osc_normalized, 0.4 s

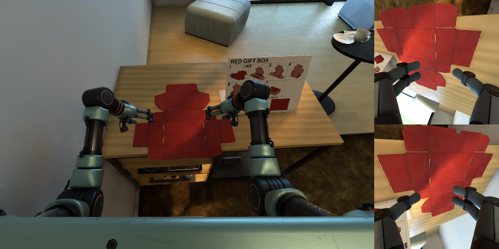R 564 -131 987, 20 39 -90, -15 92 37, 59, tips 0 -39 137, 12 37 139, -12 37 139. L 545 196 987, 24 -36 -90, 4 93 -37, 59, tips 0 39 137, 12 -38 138, -12 -38 138. Base. Head 0 57. Camera 124 0 1614, 54 0 -84, 0 -100 0

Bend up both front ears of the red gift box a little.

[0.000, 0.002, -0.220, 0.000, 0.000, 0.000, 0.06, 0.000, 0.000, 0.000, 0.000, 0.000, 0.000, 0.000, 0.000, 0.000, 0.000, 0.002, -0.217, 0.000, 0.000, 0.000, 0.06, 0.000, 0.000, 0.000, 0.000, 0.000, 0.000, 0.000, 0.000, 0.000, 0.000, 0.000, 0.000, 0.000, 0.000]
